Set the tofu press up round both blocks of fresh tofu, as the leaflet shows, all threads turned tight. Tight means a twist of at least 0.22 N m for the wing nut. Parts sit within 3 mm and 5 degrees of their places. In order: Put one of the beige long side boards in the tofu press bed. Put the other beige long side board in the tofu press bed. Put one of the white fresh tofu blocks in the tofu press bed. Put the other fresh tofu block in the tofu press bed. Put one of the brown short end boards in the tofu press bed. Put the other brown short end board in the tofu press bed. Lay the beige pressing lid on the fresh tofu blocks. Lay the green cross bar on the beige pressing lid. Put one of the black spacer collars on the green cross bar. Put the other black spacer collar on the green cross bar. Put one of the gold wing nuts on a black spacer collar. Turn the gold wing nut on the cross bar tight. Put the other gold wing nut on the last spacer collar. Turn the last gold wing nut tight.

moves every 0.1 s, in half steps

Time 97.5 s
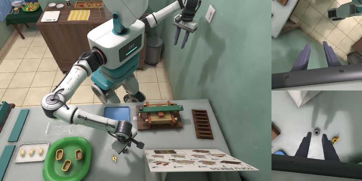C554 R492717311500600500436500423034e420637331 L572653453500600500424500565041e583615521

R504550498e514504496
R502554499
R502540499
R500524500
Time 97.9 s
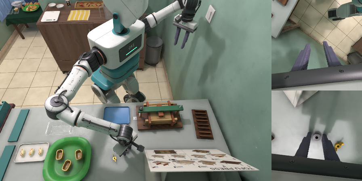C554 R492727311500600500436500423034e423639330 L572653453500600500424500565041e583615521

hold
hold
R500500500498500501466
R500500500
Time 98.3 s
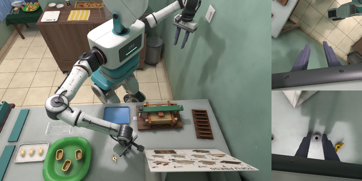C554 R493728311500600500436500423034e423639330 L572653453500600500424500565041e583615521

hold
hold
hold
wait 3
R503472501
